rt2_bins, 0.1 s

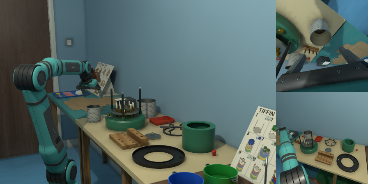R 443 206 172, 44 18 -88, -39 92 0, 110. Camera -799 -1504 614, 68 71 -20, 72 -70 -2

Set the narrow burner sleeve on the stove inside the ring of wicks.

0 128 129 123 128 128 128 0
